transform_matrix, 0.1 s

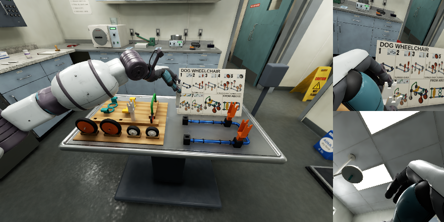R 599 -557 308, 57 81 13, 0 -16 99, 50, tips 22 23 153, 30 93 155, 6 93 155. L 837 -22 243, 3 -71 -70, -100 -2 -2, 31, tips 21 -31 153, 33 -83 155, 9 -83 154. Base. Head 3 36. Camera 263 5 510, 81 4 -59, 5 -100 0
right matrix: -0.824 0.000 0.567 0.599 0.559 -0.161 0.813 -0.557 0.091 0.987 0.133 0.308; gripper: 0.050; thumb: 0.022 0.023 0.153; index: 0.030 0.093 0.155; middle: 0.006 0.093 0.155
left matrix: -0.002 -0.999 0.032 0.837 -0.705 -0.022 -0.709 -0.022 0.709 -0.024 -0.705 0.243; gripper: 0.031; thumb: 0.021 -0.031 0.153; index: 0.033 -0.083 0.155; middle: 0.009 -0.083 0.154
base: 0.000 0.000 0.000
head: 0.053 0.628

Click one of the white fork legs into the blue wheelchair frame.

right matrix: -0.824 -0.001 0.567 0.599 0.559 -0.162 0.813 -0.557 0.091 0.987 0.134 0.308; gripper: 0.051; index: 0.030 0.094 0.155; middle: 0.006 0.094 0.155
left matrix: -0.002 -0.999 0.036 0.839 -0.704 -0.024 -0.710 -0.060 0.710 -0.027 -0.703 0.210; gripper: 0.016; thumb: 0.023 -0.042 0.151; index: 0.033 -0.076 0.154; middle: 0.008 -0.078 0.152
head: 0.050 0.630
